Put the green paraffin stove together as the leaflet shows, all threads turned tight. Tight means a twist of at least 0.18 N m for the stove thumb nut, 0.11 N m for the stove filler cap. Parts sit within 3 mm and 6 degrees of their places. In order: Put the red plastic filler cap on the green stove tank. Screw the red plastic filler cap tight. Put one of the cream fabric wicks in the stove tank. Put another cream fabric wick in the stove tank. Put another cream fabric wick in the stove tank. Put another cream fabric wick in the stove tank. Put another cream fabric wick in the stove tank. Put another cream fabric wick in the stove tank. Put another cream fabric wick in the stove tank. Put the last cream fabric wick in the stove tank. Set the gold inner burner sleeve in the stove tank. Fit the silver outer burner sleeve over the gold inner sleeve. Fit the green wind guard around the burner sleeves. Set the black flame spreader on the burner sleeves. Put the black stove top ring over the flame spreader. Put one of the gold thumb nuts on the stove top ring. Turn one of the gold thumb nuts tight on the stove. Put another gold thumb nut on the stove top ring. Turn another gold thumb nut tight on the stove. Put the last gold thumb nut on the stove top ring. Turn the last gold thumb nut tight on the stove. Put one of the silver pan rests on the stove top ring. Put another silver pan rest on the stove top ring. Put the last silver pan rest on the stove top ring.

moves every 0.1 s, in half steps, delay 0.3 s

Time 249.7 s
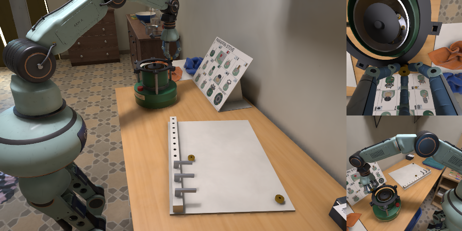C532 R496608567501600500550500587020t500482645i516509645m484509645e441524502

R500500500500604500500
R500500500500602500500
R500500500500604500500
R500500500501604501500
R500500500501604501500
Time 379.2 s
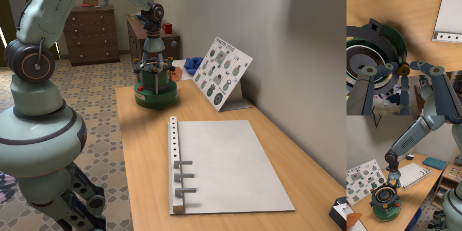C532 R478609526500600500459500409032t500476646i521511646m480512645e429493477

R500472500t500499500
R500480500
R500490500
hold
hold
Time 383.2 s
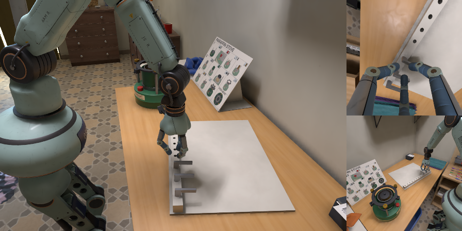C532 R500636407501600500600499503024t500480647i517510647m483510647e452502424

R500534500
R500518500
hold
R500500500
hold
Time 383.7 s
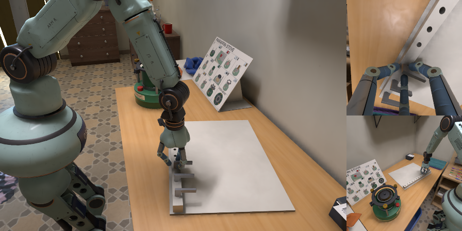C532 R500646407501600500600499503024t500480647i517510647m483510647e457509422

Rt500506500i495498500m504497500
hold
Rt500506500i495497500m504497500
Rt500506500i495497500m505498500
Ri495497500m505498500
Rt500502500m505498500
Rt500509495i489494493m510494494
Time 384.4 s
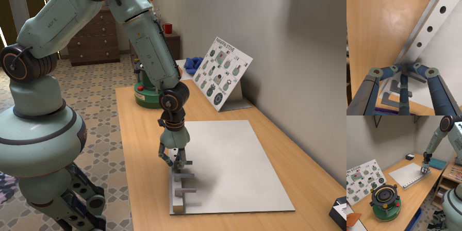C532 R500646407501600500600499503013t500486647i513507647m486507647e457509422

Rt500515491i482489487m517490488
Rt500513492i484491489m514492490
Rt500510494i487493492m511494493
Rt500512493i485493490m513494491
Rt500511494
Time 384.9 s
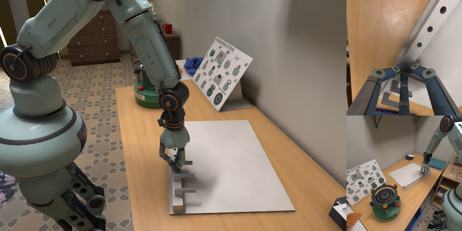C532 R500646407501600500600499503005t500490646i509505646m491505645e458509422

Rt500513493i483492489m516493490
Rt500517491i479489486m519490487
R500494500t500520488i476487482m523488483
R500476500t500520487i475487480m524488482
R500454503t500519488i475487481
R494430511t500514491i478490484m520490486
R489416526500498500500t500510494i482492489m516493490
R478428557500492500500t500512492i480491486m519492487
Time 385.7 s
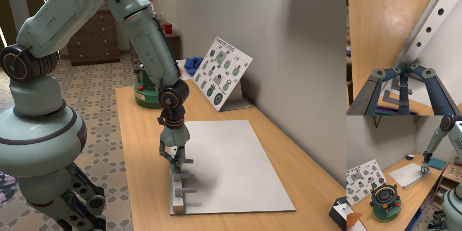C532 R500641407501600500600499503002t500493645i509504645m491504645e455505423

R468450584501488499500t500515491i477489484m522490485
R464464596501486499500t500518489i474488480m525489482
R461472599501486499500i473488479m525488481
R461474602501486499500
R460474604501486499500t500517489m525489481
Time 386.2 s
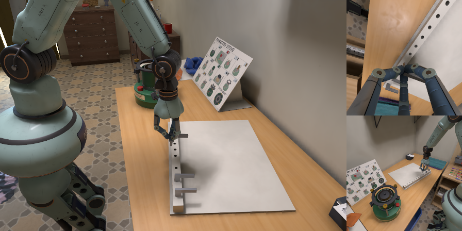C532 R494625424502600500599498511002t500493645i509504645m491504645e442492434

R460474604503484497500
R463474601503484497500t500516490i474488480m525489482
R461472602503486500500
R461474602503486500500
R463474601503486497500
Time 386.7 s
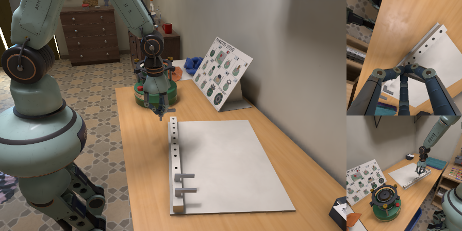C532 R485618449505600501597495523002t500493644i509504645m491504645e432485444

R461474602503486497500
R461474602501486499500
R461474602503486500500
R463472601504486499500i473489480m525490482
R463472604503484497500
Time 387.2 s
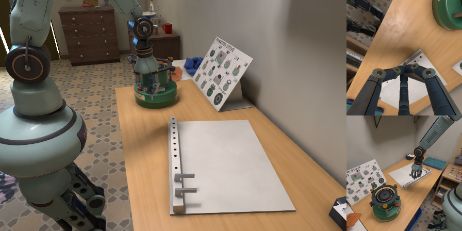C532 R473610480507600502593493537002t500493645i509504645m491504645e419480454

R461474602501484499500
R461474605503486500500
R463474601504486499500
R463474601503486497500
R463474595501486499500
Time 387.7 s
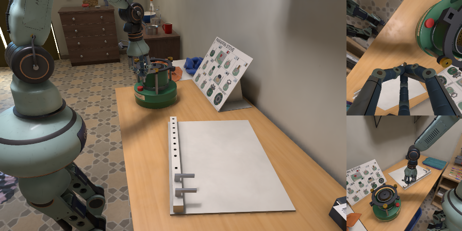C532 R463603507508600504587491549002t500493644i509504645m491504645e414480461

R465476589501488499500
R474482570503490500500
R482488550503492500500
R492494526t500515491i472489479m526491482
hold
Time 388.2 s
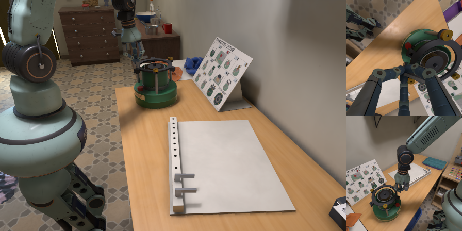C532 R455596532510599506580489559002t500493644i509504645m491504645e411481469

hold
hold
hold
R500516497
R500534497t500514492i472490480
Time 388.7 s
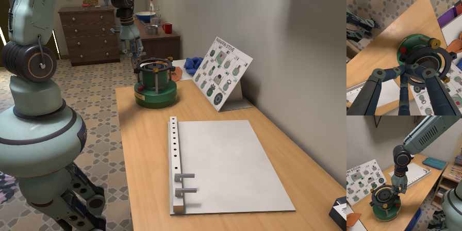C532 R454596535510599507579488560002t500493645i509504645m491505645e411482471

R500536500
R500526500
R500514500t500513492i473491481m525492483
hold
Rt500512493i474491482m524492484
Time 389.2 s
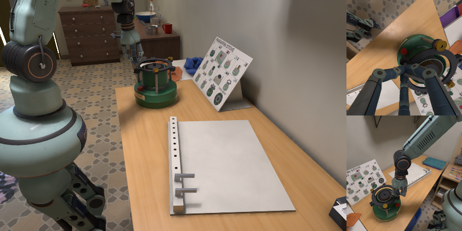C532 R454602535510599507579488560002t500493645i509505645m491505645e413484474

hold
R500500500
R500508500
R500514500
R500516500
R500514500
R500510500t500511494i474492482m524493484
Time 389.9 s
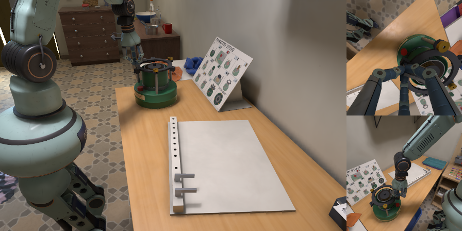C532 R454604535510599507579488560002t500493645i509505645m491505645e414484475

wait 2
Rt500505497i486495492m513496493
Rt500500499i500499500m501500500
Rt500498500i502501500m498501500
Rt500496500i503502500m497502500
Rt500491501i506505500m494504500
Rt500490501i507505500m492505501
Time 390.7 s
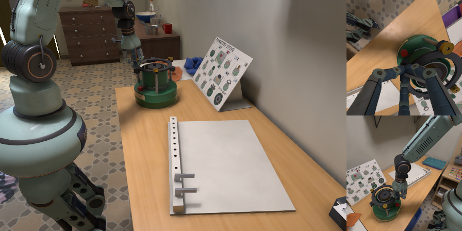C532 R454606535510599507579488560004t500492645i509505646m490505645e415485476

Ri505503501m495503501
Rt500496501
hold
hold
R500488500
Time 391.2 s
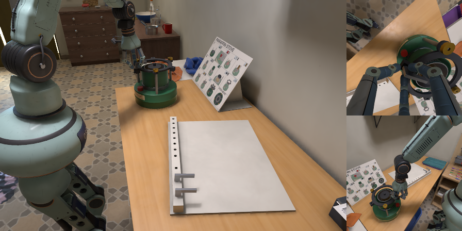C532 R454607535510599507579488560023t500481646i517510646m482510646e415485476

R499468499
R501446493
R505430480499502501500
R515442456499506501500
R528480426499510501500
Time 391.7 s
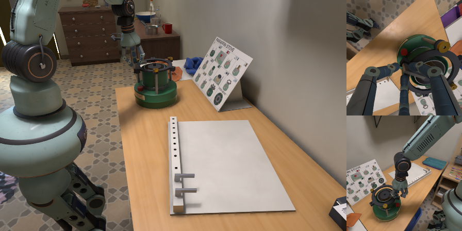C532 R454600534510599507579488560024t500480647i517510647m482510646e413483472

R535512408499512501500
R533524406499512501500
R532526405499512501500
R533528404497512503500
R533530404497512503500
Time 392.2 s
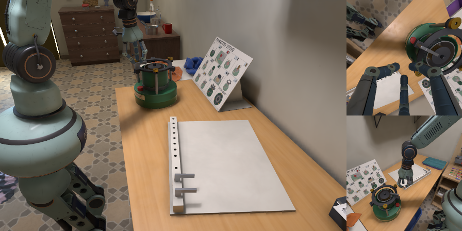C532 R460596515509599506584490553024t500480647i517510647m482510646e410478460

R535528405499512501500
R535528405499512501500
R535528405499512501500
R533528406497512500500
R535528405497512500500
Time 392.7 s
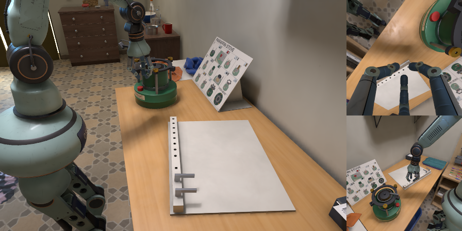C532 R469604488507600505590492544024t500480647i517510647m482510646e413478454

R533530404497512503500
R533530404497512503500
R535528405497512500500
R535528405497512500500
R533528406497514503500
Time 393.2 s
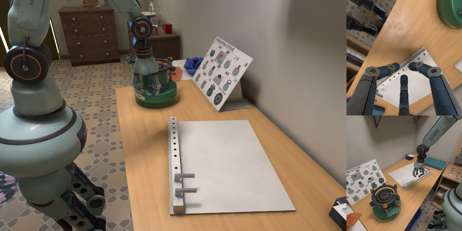C532 R477611462505600503594494533024t500480647i517510647m482510646e422480448

R536528404497512503500
R536528404497512500500
R535528405497512500500
R535528405499512501500
R535528405499512501500
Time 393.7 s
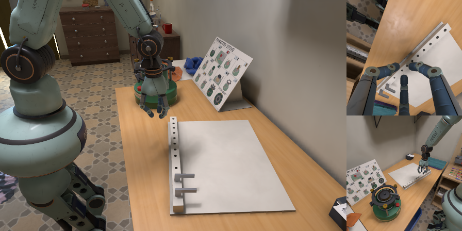C532 R485618438503600502597496523024t500480647i517510647m482510646e431484441

R535530402497512503500
R535528405496512501500
R532526411497512500500
R530526415499512501500
R526522428499510501500
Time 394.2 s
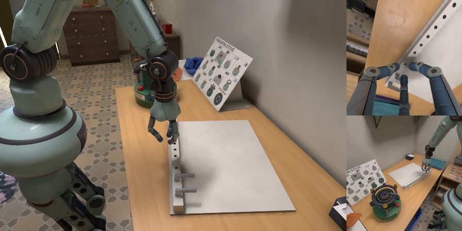C532 R495627409501600501599499511024t500480647i517510647m482510646e444495426

R518516448497506500500
R511508469
R504504487499502499500
hold
hold
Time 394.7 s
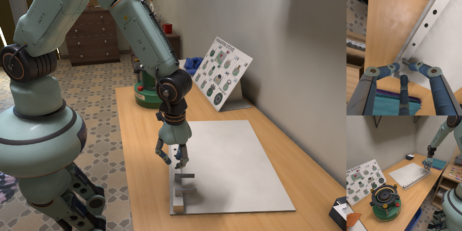C532 R500632392500600500600500503024t500480647i517510647m482510646e450502417

hold
R500516503500502500500
R500532503
R501546501
R500552500
R500546500
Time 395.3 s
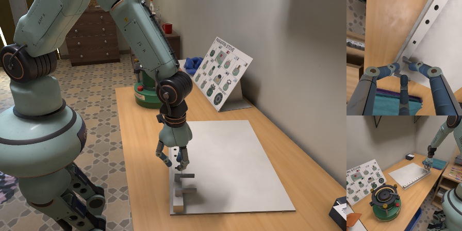C532 R500635392501600500600499502024t500480647i517510647m482510646e452504416

R500532500
R500516500
R500504500
hold
hold
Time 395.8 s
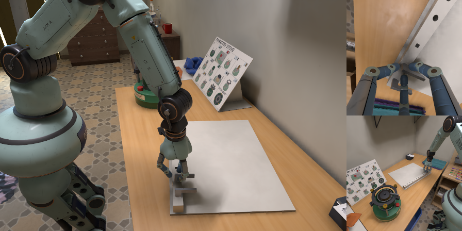C532 R500646392501600500600499502024t500480647i517510647m482510646e457511414

R499500499t500505500i496498500m504498500
R499502499
Rt500505500i496498500
Rt500505500i495498500m504498500
Rt500505500i496498500m504498500
Rt500504500i495497500
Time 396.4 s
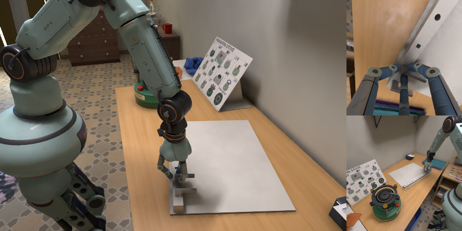C532 R500646392501600500600499502016t500485647i514508647m486508646e457511414

Rm504498500
Rt500505497i493496496m506497497
Rt500515491i482490487m518490488
R500496500t500520487i475486480m524486481
R500476500t500517489i478488483m522488484
R500454503t500515491i480490486m520489486
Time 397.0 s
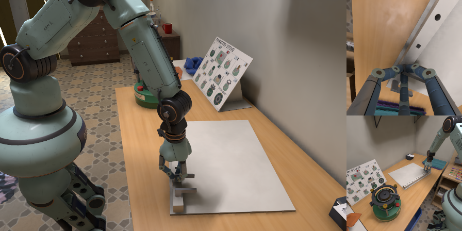C532 R500646392501600500600499502005t500490646i509505646m490506646e457511414

R499432513500494500500t500514492m519490487
R497418528501486501500t500515492i479489485m521489486
R498428559501470501500t500517490i476488482m524488482
R498450591501452501500t500519488i473486479m527487480
R501468605503446503500t500519487i473486478m527486479
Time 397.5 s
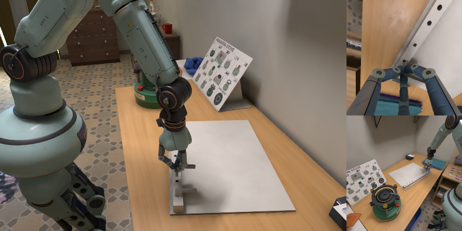C532 R500632395501600500600499507003t500492645i509504645m490504645e450502418

R499474609503444503500t500518488i474487479m526487480
R498476610503442503500i474487480
R498476607503442503500
R498476607503442500500
R498476610503442500500
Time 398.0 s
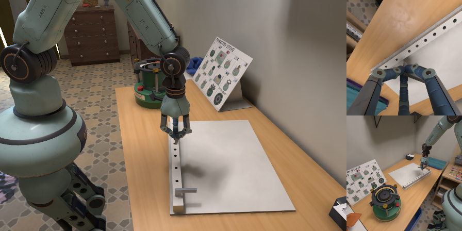C532 R500622422499600501584501554002t500493644i508504645m491504645e445494433

R497476609503444503500
R498474607503444503500
R498474610504442501500
R498476610504442501500
R498476607504444501500t500517489i474488480m526488480
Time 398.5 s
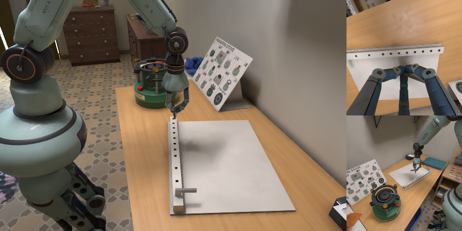C532 R500615452496600501544501590002t500493644i508504645m491504645e441491446

R498476607506444503500
R498476607507444501500
R498476607507442501500
R498476607506444500500
R498476610507442499500
